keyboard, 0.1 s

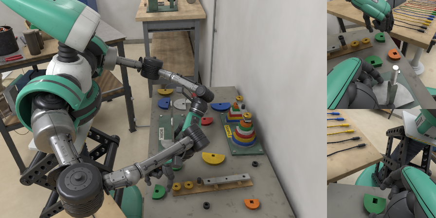R -49 667 554, -9 98 -18, -92 -1 40, 32, tips 15 14 124, 15 79 125, 6 43 75, -10 40 66, -21 39 59. L 11 678 768, -57 82 3, 1 -3 100, 30, tips 17 -14 125, 15 -73 125, 6 -45 63, -10 -43 56, -22 -41 51. Base. Camera 1531, -3 56 83, 100 5 0

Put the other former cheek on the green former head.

R> x1 L> d1 r1 z2
